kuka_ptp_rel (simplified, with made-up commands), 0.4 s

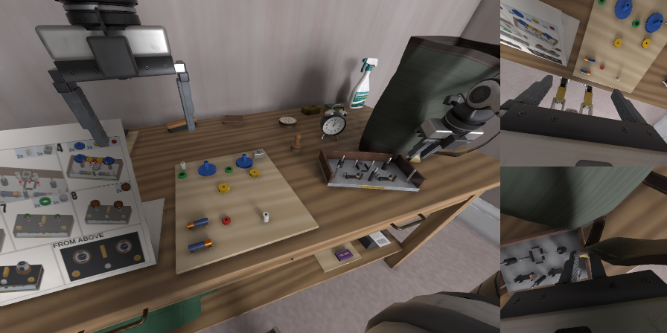R joints 84 102 -81 76 89 -73 5, 324 -692 872, 30 -16 -94, -49 -87 0, 21. L joints 125 12 -94 81 -56 98 -110, 403 5 1058, 0 0 -100, 0 -100 0, 110. Torso joints 291. Base. Head -24 38. Camera 119 -35 1177, 72 -32 -62, -41 -91 0

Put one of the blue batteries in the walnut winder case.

R: PTP_REL {A1 0.00, A2 0.03, A3 0.01, A4 0.08, A5 0.00, A6 0.00, A7 0.03}
R: GRIP(61.2)
